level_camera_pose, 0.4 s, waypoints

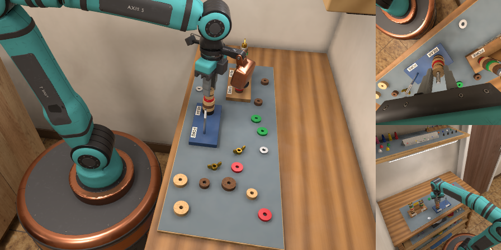R 68 591 748, 0 100 0, 53 0 85, 26. Camera 712, 0 71 71, 100 0 0
R517648437500600500553500585026

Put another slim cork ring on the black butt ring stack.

R517649437500600500553500585039
